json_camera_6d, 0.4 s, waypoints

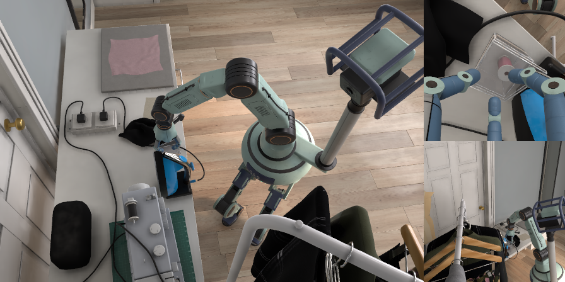R -190 18 1611, -4 54 84, 29 81 -51, 42, tips 0 -29 147, 25 15 147, -25 15 147. Camera 1479, 4 -54 -84
{"arm": {"position": [-0.190, 0.018, 1.611], "rotation": [0.957, -0.219, 0.188, 0.286, 0.811, -0.511], "gripper": 0.042, "thumb": [0.000, -0.029, 0.147], "index": [0.025, 0.015, 0.147], "middle": [-0.025, 0.015, 0.147]}}

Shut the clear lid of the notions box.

{"arm": {"position": [-0.180, 0.032, 1.638], "rotation": [0.957, -0.221, 0.186, 0.286, 0.811, -0.510], "gripper": 0.041, "thumb": [0.000, -0.029, 0.147], "index": [0.025, 0.015, 0.147], "middle": [-0.025, 0.014, 0.146]}}
